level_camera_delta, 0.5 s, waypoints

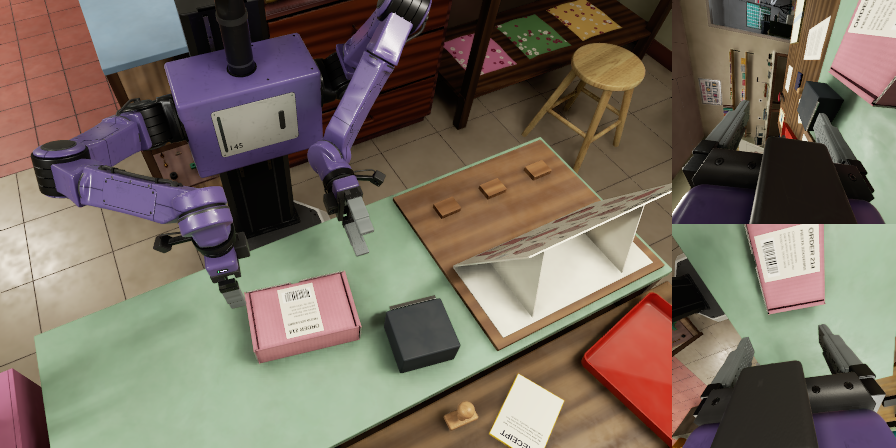R -195 829 465, 5 100 1, 24 0 -97, 94. L 49 849 562, 33 16 -93, -4 99 15, 94. Base. Camera 1031, 0 82 58, 100 1 0

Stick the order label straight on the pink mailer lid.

done
